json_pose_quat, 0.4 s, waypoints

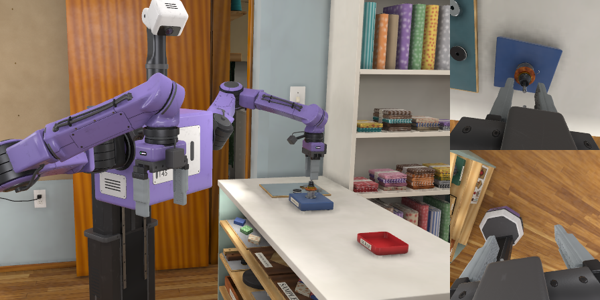R 415 -355 232, 0 0 -100, 0 -100 0, 94. L 276 549 115, -1 0 -100, 75 -66 0, 37. Base. Camera 1087 -1041 506, -59 79 -17, 80 61 1
{"right": {"position": [0.415, -0.355, 0.232], "rotation": [0.001, -1.000, 0.000, 0.000], "gripper": 0.094}, "left": {"position": [0.276, 0.549, 0.115], "rotation": [0.000, -0.912, -0.410, 0.003], "gripper": 0.037}, "base": [0.000, 0.000, 0.000]}

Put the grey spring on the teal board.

{"left": {"position": [0.275, 0.549, 0.086], "rotation": [0.000, -0.913, -0.409, 0.002]}}
